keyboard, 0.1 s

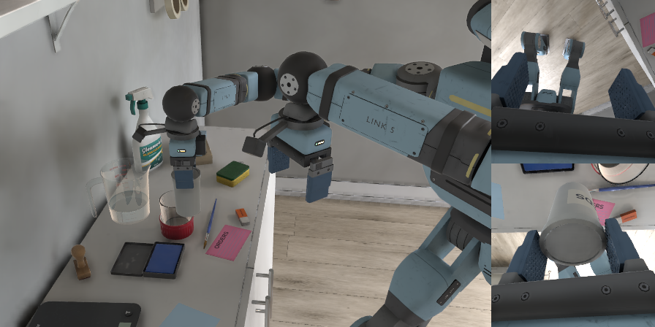R -135 577 943, 0 100 0, -3 0 100, 67. L 86 424 683, 0 100 0, -52 0 85, 94. Camera 1650, 0 50 86, 100 0 0

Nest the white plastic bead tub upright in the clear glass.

R> a11 f1 w19 x3
